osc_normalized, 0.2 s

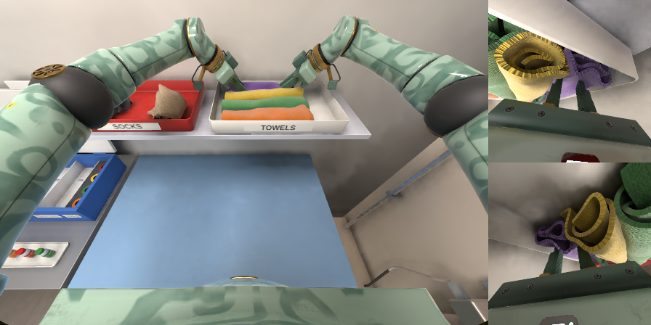R 677 -135 1210, 33 58 -74, -93 36 -13, 26. L 676 8 1208, 33 -58 -74, 93 35 13, 27. Base. Head 0 50. Camera 112 0 1475, 64 0 -77, 0 -100 0

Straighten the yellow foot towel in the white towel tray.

[0.001, 0.001, -0.008, 0.000, 0.000, 0.000, 0.53, -0.005, 0.002, -0.005, 0.000, 0.000, 0.000, 0.53, 0.000, 0.000, 0.000, 0.000, 0.000]
